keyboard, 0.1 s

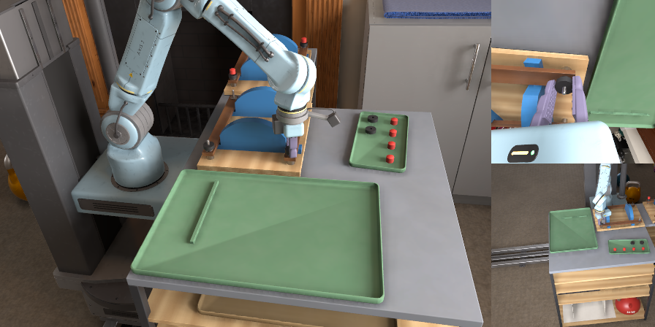R 70 594 877, 0 100 0, 10 0 -99, 25. Base. Camera 654, -4 58 82, 100 6 0

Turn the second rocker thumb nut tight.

> z10
